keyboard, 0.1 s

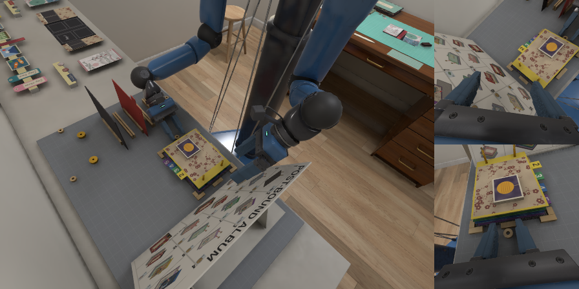R -96 634 475, 53 62 -57, -73 0 -68, 34. L 95 472 270, -63 77 -14, 19 32 93, 94. Base. Camera 670, 7 82 57, 100 -8 0

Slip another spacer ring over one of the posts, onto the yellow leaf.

R> f1
